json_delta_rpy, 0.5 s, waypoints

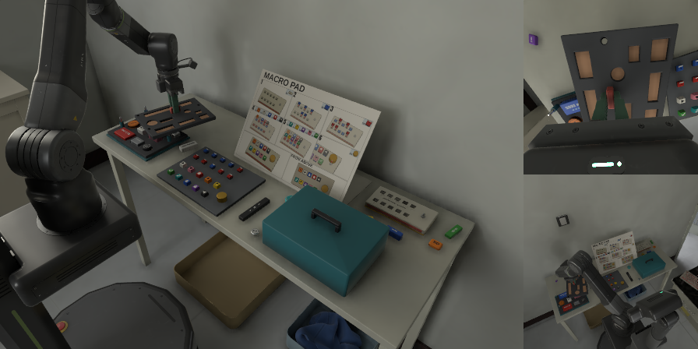R 546 217 108, 0 0 -100, -23 -97 0, 11. Base. Camera -122 -829 759, 57 54 -62, 68 -73 -1

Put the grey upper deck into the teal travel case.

{"arm": {"position": {"x": -33.1, "y": 26.5, "z": 2.2}, "rotation": {"roll": -0.3, "pitch": 0.0, "yaw": -35.7}, "grip": 0.00}, "base": {"forward": 0.0, "left": 0.1, "turn_left": 0.0}}
